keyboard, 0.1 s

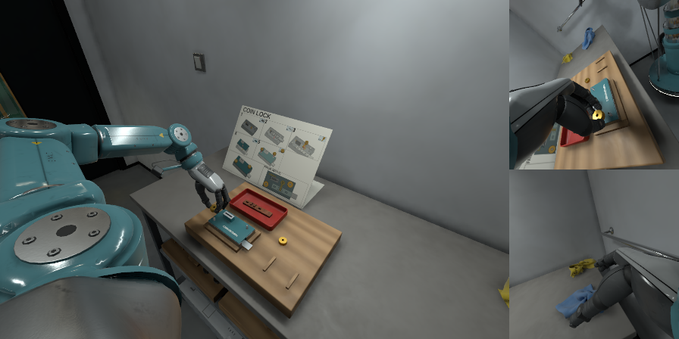R 443 344 -104, -16 53 83, 97 -6 22, 96, tips 15 -12 123, 21 106 124, 4 106 125. L -124 458 488, 0 100 0, -93 0 37, 16, tips 14 -32 124, 24 -63 125, 5 -64 125. Base. Head 55 34. Camera 570, 0 55 83, 100 0 0

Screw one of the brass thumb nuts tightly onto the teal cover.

L> d1 f2 s1 e2 x15
